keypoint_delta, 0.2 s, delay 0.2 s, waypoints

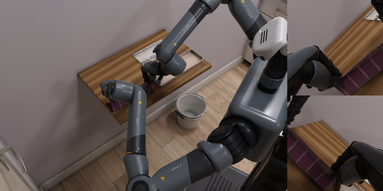R 8 970 865, -7 99 8, -71 -11 70, 0, tips 15 41 124, 24 50 125, 6 52 124, -14 43 57. L -141 962 768, -7 99 8, 49 10 -87, 0, tips 16 -40 124, 24 -51 125, 6 -48 124, -14 -43 56. Base. Camera 1887, -1 78 63, 100 1 0

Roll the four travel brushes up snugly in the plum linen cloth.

R485505520515499483515503483t505528487i499485494m500490494 L482500524514500481513504481t504471487i499516493m500510494r500501500 B500500500
